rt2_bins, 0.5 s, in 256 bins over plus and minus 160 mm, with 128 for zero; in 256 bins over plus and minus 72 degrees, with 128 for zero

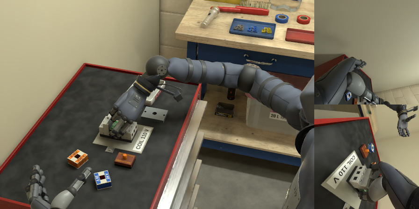R 640 -210 33, 56 2 -83, -3 100 0, 50, tips 15 13 124, 24 78 125, 7 78 125, -10 43 57, -22 42 51. L 592 192 254, 12 -98 16, -97 -8 21, 96, tips 15 12 123, 21 -106 124, 4 -106 125, -13 -107 122, -28 -104 102. Camera 217 728 918, 24 -75 -61, -95 -30 0

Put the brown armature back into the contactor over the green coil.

0 124 135 166 128 129 128 130 128 135 128 128 126 128 127 125 128 128 127 134 128 126 134 128 128 128 128 128 128 0 128 128 128 128 128 128 128 128 128 128 128 128 128 128 128
